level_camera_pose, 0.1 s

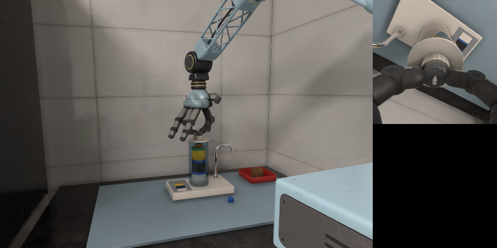R 48 169 957, 0 100 0, -71 0 -70, 23, tips 0 -24 156, 30 116 165, 0 22 158, -30 117 163. Camera 415, 0 13 99, 100 1 0
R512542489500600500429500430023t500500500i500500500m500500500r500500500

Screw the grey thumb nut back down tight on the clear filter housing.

R512542489500600500406500467008t500522488i500494504m500466478r500492506
